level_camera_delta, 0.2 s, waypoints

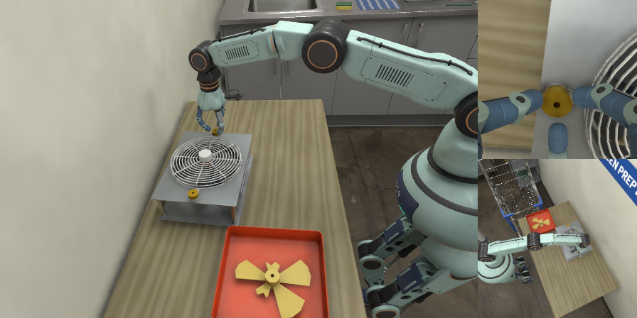R -124 623 890, 0 100 0, -50 0 -86, 30, tips 0 -23 145, 22 11 146, -19 12 145. Base. Camera 1563, -5 65 75, 100 7 0

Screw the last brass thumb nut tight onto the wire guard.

R500494500500500500503t500498501i500501501m497501501 B500500500
